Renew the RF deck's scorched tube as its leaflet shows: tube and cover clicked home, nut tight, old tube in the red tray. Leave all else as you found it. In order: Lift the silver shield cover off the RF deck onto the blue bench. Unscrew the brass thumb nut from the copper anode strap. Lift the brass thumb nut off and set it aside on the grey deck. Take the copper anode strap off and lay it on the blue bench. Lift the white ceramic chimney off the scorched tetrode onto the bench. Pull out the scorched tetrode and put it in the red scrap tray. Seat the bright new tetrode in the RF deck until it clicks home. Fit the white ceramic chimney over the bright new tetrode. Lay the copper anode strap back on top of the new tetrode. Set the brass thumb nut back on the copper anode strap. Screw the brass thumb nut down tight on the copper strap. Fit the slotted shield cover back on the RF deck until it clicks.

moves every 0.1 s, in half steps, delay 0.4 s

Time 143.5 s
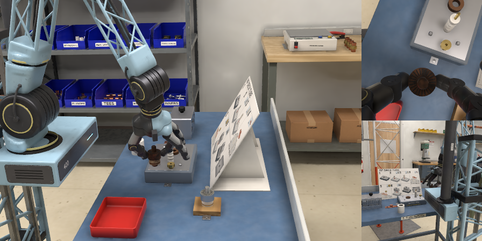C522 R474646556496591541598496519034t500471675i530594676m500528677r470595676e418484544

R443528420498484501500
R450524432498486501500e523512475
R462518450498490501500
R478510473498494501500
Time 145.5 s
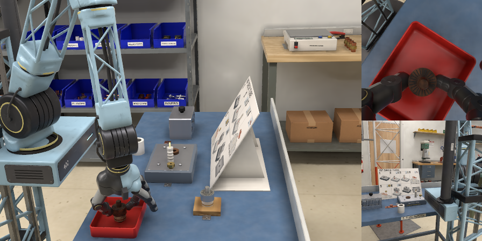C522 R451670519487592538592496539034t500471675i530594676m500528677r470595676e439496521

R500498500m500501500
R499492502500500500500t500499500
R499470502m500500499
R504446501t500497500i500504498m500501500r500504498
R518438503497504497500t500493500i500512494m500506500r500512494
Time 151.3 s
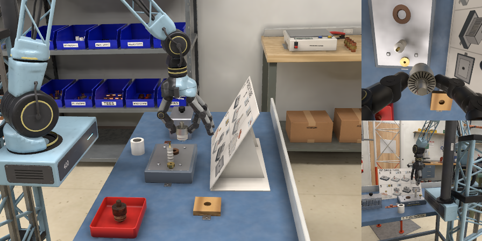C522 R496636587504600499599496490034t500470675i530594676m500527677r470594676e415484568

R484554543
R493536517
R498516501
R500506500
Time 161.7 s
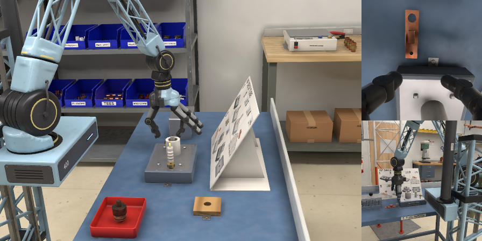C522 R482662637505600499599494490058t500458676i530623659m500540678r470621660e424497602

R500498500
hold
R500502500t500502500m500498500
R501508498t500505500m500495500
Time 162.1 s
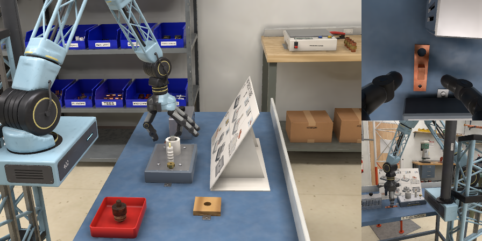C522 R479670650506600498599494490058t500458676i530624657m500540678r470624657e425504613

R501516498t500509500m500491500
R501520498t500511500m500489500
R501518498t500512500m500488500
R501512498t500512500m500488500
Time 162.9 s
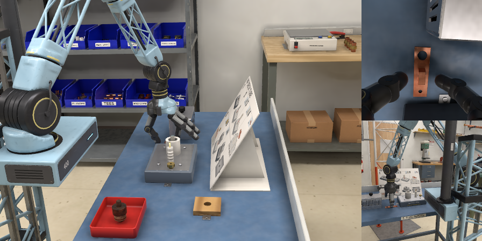C522 R479674650507600499599493490037t500468676i530624657m500529678r470624657e427505615

Rt500502500i500501500m500497500r500501500
Rt500501500i500501499m500499500
Rt500503499i500500501m500496498r500500501
Rt500507497i500494505m500490495r500493506
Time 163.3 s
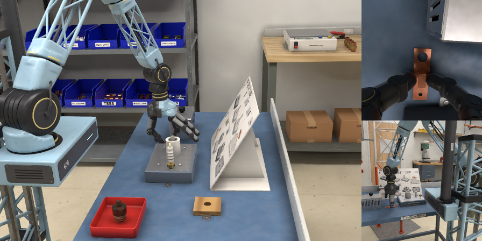C522 R479676650507600499599493490013t500480676i530624657m500516678r470624657e428506616

Rt500508497i500493506m500487495
Ri500492506m500488495r500492506
R501500498500498500500t500508497i500492506r500492506
R501498498i500492506m500488495r500492506
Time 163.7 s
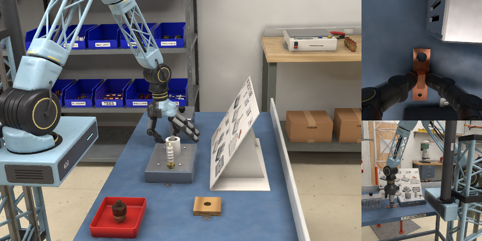C522 R479676650507600499599493490010t500481676i530624657m500515678r470624657e428507616

R500488500i500492505r500492505
R501472498i500492505r500492505
R501448488i500492505m500487495r500492505
R503428474i500492505r500492505
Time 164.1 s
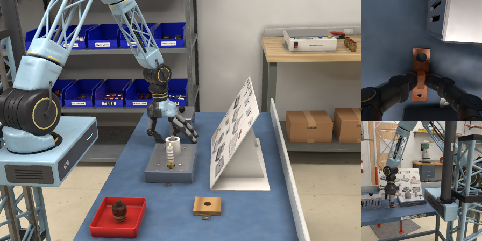C522 R479676650507600499599493490008t500482675i530615665m500514677r470615665e428507616

R506424454i500492504r500492504
R511428439
R515432429498502499500
R512436425i500496502r500497501
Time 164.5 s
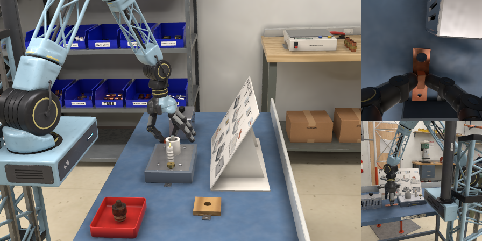C522 R479671649507600499599493491008t500482675i530606671m500514677r470605671e426503612

R513440423
R514448417
R515462413
R516476409498502501500
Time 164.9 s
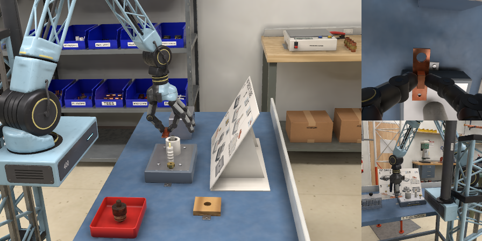C522 R481655637507600500599493490008t500482675i530598675m500513677r470597675e419493597

R516488409
R514498417
R508508446
R504516478
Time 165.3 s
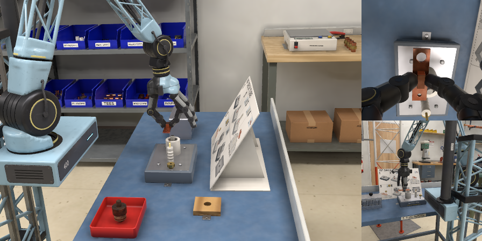C522 R484644620507600500599493490008t500482675i530594677m500513677r470595676e414487582

hold
R500504500
hold
hold
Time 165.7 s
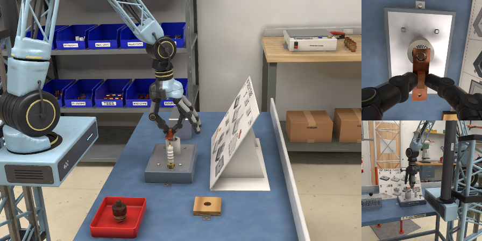C522 R487644603507600499599493489008t500482675i530594677m500513677r470595676e414485575

R500502500499500498500
R500504500
R500506500
R500512500
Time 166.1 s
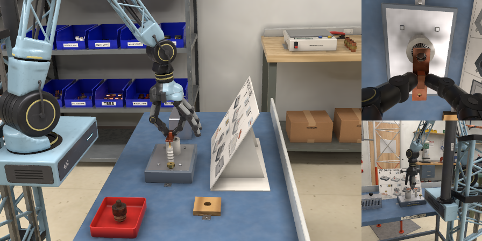C522 R487645603507600498599493489008t500482675i530594677m500513677r470595676e415486576

R500518500
R498522499
R498522499e509508519
R500518500
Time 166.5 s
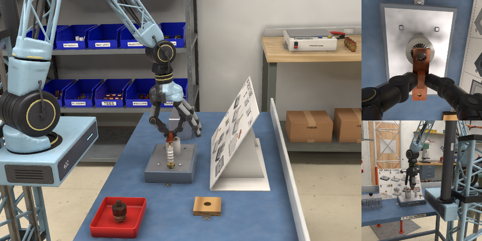C522 R487646603508600498599492489008t500482675i530594677m500513677r470595676e415486577

R500510500
hold
hold
Rt500504499m500493497
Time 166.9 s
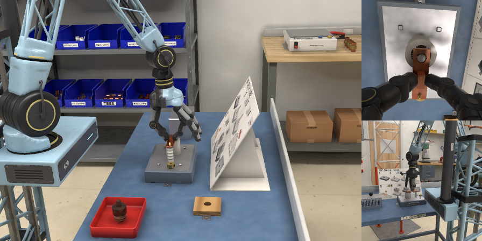C522 R487651603508600498599492489007t500482675i530594677m500513677r470595676e418488580

R500500500t500499500m500499500
R500496500m500501500
R500492500t500499500
R500482500t500499500m500501500
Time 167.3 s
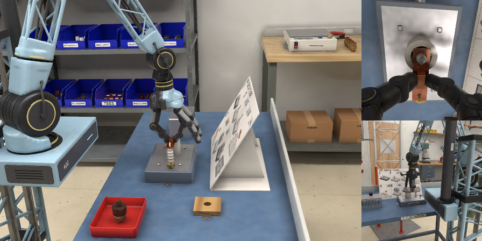C522 R487652603508600498599492489007t500483675i530594677m500513677r470595676e419488581

R501474498t500499500m500501500
R501468498t500498500m500502500
R500470500t500498500i500514493m500504500r500513493
R500482500i500517491m500504500r500520489
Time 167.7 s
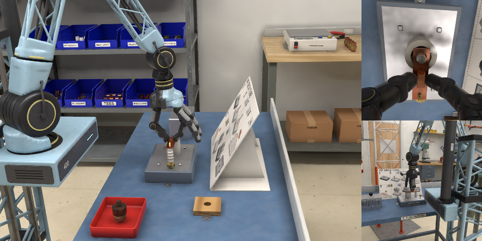C522 R487650603508600498599492489010t500481675i530594677m500515678r470595676e418488581

R500494500t500499501i500517490r500520488
Rt500499501i500514490r500517488
Ri500513490m500501500r500511491
Rt500499500i500511491m500501500
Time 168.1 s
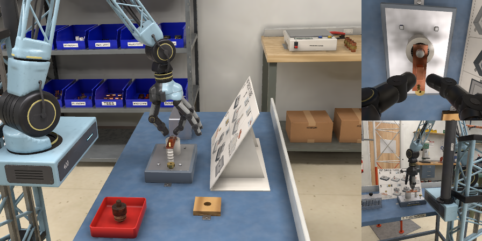C522 R487644603508600498599492489015t500479675i530601674m500517678r470601673e414486577

Rt500490504m500511504
Rt500467508m500533507r500502498
Rt500444504i500502498m500554503
Rt500443498m500559496
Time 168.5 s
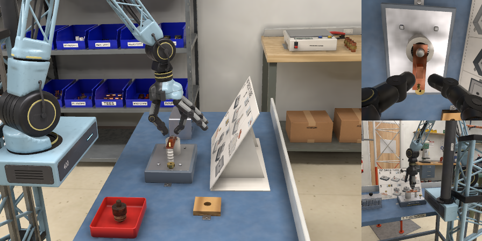C522 R487644603508600498599492489018t500478676i530619662m500520678r470621660e413486576

Rt500455493m500542494
Rt500473493m500522495
hold
Rm500502499
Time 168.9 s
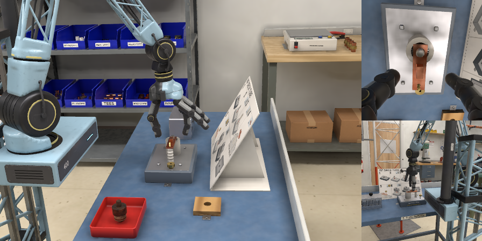C522 R487644603508600498599492489093t500443684i530624657m500559685r470624657e413486576

Rt500500499m500499499
R499502496t500505499m500495499
R500506492t500508500m500492500
R500508485t500510500m500491500
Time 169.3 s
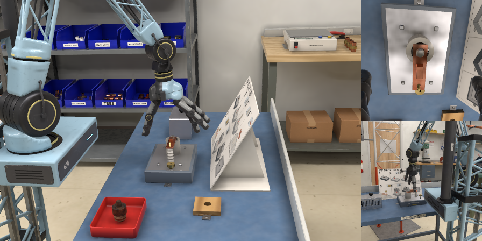C522 R487644603508600498599492489152t500408677i530625657m500590679r470624657e413486576

R500510484501500502500t500510500m500490500
R499512479t500509499m500489499
R501514475501500502500t500507499m500489499
R499516473t500506500m500490500
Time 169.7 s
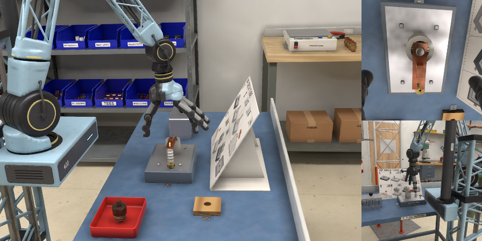C522 R487645602508600498599492489146t500414676i530625657m500583678r470624657e414486576

R500518471501500504500t500506500m500490500
R500518471t500507500m500489501
R500518471501500504500t500508499m500488500
R498518470t500508499m500488500
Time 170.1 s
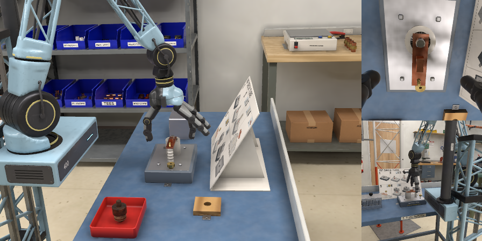C522 R487648597506600499599494489122t500424676i530625657m500570678r470624657e416486576

R500520471501500502500t500508500m500489500
R501522473t500508500m500489496
R501524475499500502500t500509500m500489491
R499524479499500502500t500510500m500488486
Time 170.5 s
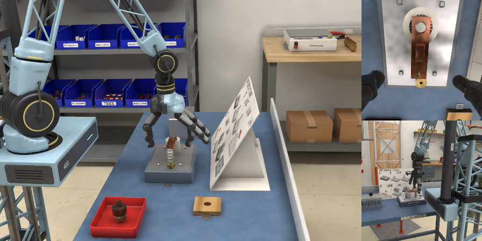C522 R486652591503600499599497489101t500432676i530625657m500557678r470624657e420487576

R500524485501498502500t500510500m500489486
R500522485t500510499m500490490
R499518487499500502500t500510495m500497495
R498514491t500511490m500498499
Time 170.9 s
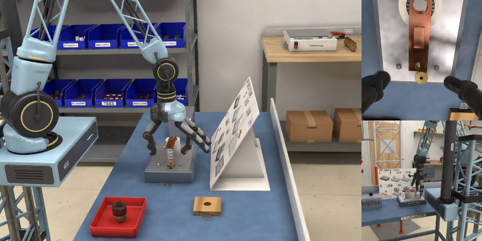C522 R486657585502600500599498489078t500441676i530625657m500542672r470624657e425489575

R500512494t500511486m500496500
Rt500510486m500496500
Rt500510491
Rt500506498
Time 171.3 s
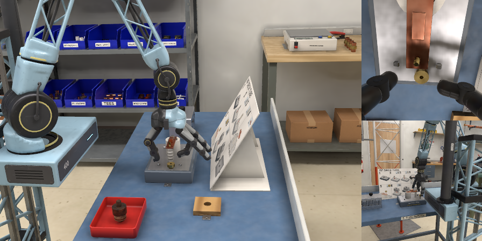C522 R486661582500600500599500490056t500453674i530625657m500532660r470624657e430490576

Rt500497504i500498502m500496498r500498502
Rt500494503i500501500m500499500r500501500
Rt500499498
R501508498t500503497m500498501
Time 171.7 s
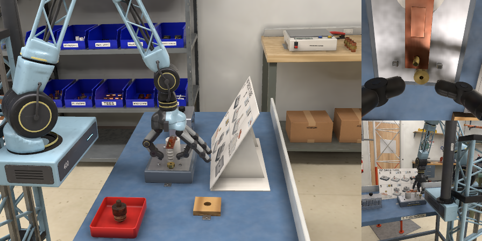C522 R486662582500600500599500490039t500466658i530625657m500528660r470624657e431491576

R499522498t500504497m500495500
R499526498m500495500
R500522500t500504499m500495500
R500514500t500506500m500495500
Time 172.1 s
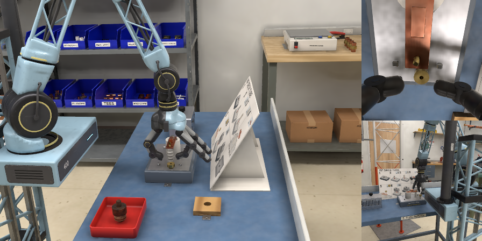C522 R486662582500600500599500490039t500464660i530625656m500527660r470625657e431491576

Rm500495500
R500502500t500505500m500495500
Rt500505500m500500501
Rt500505500m500501500
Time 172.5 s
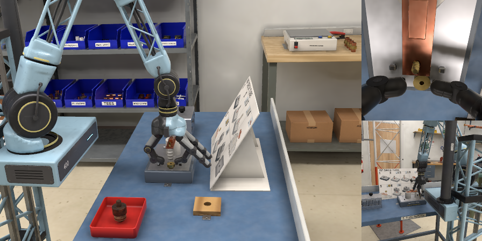C522 R486667582500600500599500490030t500468658i530625656m500521660r470625657e436493577

Rt500505500m500502500
Rt500505500
Rt500500499m500499499
Rt500502498i500497503m500494498r500498502
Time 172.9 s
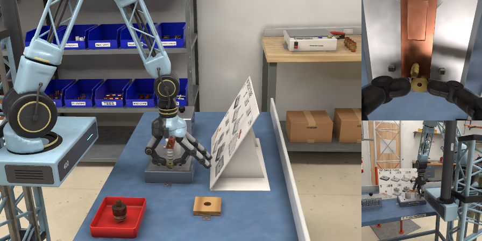C522 R486668582500600500599500490021t500474658i530625656m500518660r470625657e437494577

Ri500495504r500496503
R501496498
R499484498t500503499i500497503r500497503
R499470502500498500500i500496503m500495498r500495504
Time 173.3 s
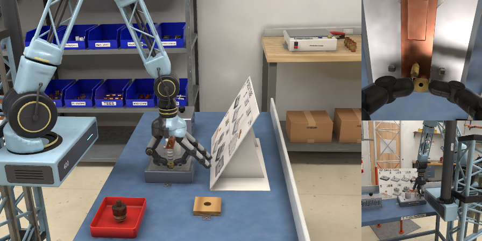C522 R486668582500600500599500490019t500477658i530625656m500519660r470625657e437494577

R498458506500488500500t500504499i500495504r500494504
R499452510500480500500t500505498m500494497r500495503
R501452513499472502500t500506498i500495503m500493497r500496503
R500456515499468502500t500506497i500496503m500492496r500497503
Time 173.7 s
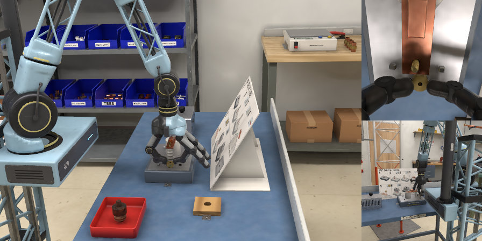C522 R486666581500600500599500490016t500477658i530621660m500517660r470621660e436493577

R502458517500466500500t500507497i500496503m500491496r500496503
R501460519500466500500i500497502m500489495r500496503
R499466518499466502500t500507496i500496502r500496502
R500476516499466502500t500508496i500496502m500487494r500497502
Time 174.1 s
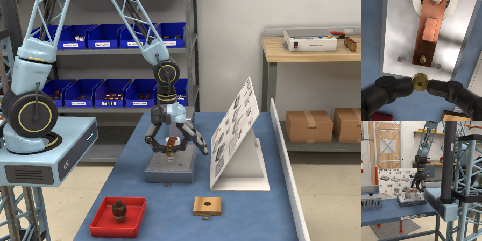C522 R486656584500600500600500507016t500477658i530614665m500517660r470615665e427489573

R499482518500466500500
R499486518500466500500t500509496i500498502m500486493r500497502
R499490518500466500500t500510495i500497502m500485492r500497502
R502496517500466500500i500496502r500496502
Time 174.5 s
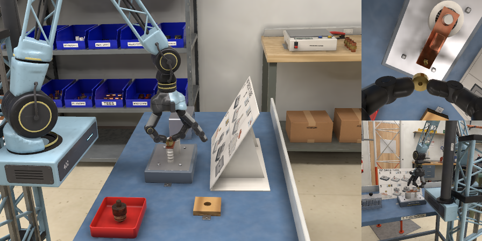C522 R486648588500600500595500532016t500478658i530610668m500517660r470610668e420486570

R500498516500466500500t500511494i500496502m500484491r500496502
R498502514499470502500
R500512508500482500500i500497502m500482490r500497502
R500518506500492500500
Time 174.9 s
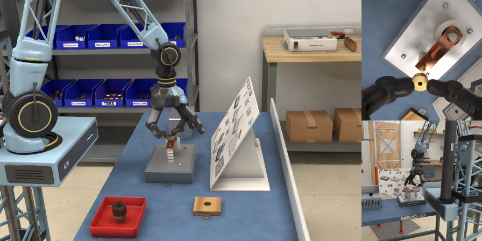C522 R486645592500600499584500555016t500478659i530607670m500517661r470607670e418485568

Rt500512493i500497502m500481489r500497502
Rt500513493i500497502r500496502
Ri500496502m500480488
Rt500514492m500479487r500496502
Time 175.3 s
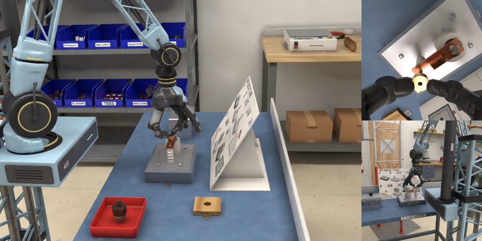C522 R486647594500600499572501569016t500478659i530603672m500517661r470603672e419486569

R501502498i500496501m500478487r500497501
R501502496501500498500
R501504496i500498501r500497501
R501508498
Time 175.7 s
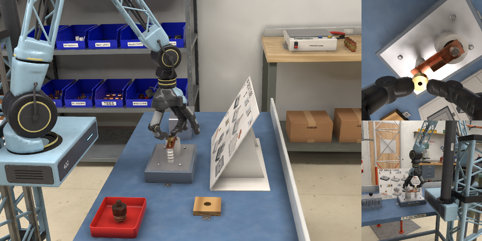C522 R486648594500600499572501569016t500478659i530599674m500517661r470599674e421486570

R500514500
R500516500
R500516500
R500510500
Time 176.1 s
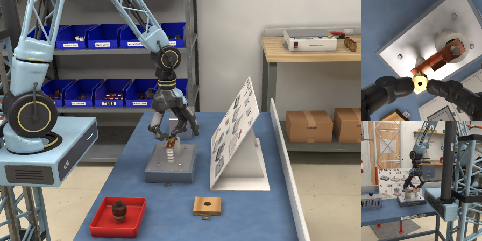C522 R486648594501600499572500569016t500478659i530596675m500517661r470596675e421486570

R502506499501498498500e503502511
Re503502511
hold
hold
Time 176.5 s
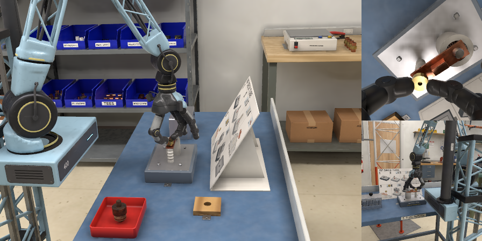C522 R486651594501600499572500569016t500477659i530595676m500516660r470595676e423487571

R502506499501512502500t500517491i500499500m500475485
R503506497501528502500t500518489m500473482
R503506497502556501500t500519489m500472482
R503506497500582500500
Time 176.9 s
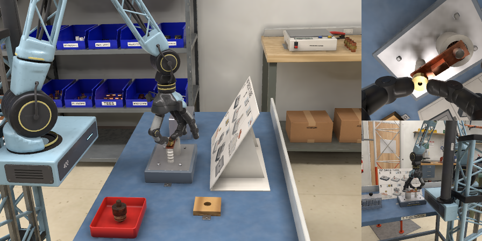C522 R486651594501600499571500570016t500477659i530595676m500517660r470595676e423487572

R504506495500596500500
R502506494500598500500
R502506494500596500500
R500506494500596500500
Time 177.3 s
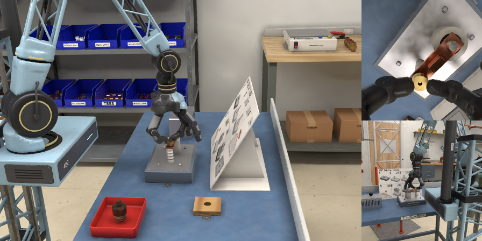C522 R486651594500600500589500546016t500478659i530594676m500517660r470595676e423487573

R499506496501598498500
R497506495500598500500
R497506495500596500500
R497506495498596499500e487506532
